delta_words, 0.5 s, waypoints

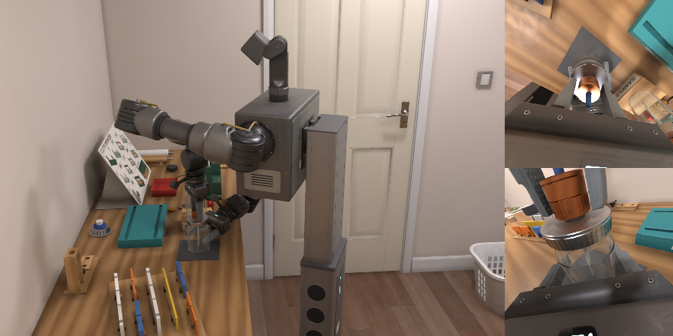R -211 960 1773, -68 24 -69, -71 0 71, 79. L -206 870 1779, 0 100 0, -42 0 91, 45. Base. Camera 1016, 0 37 93, 100 1 0

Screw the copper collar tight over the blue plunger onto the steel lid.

R right 0 tipaway 0 close 8 L up 1 ccw 65 B500500500
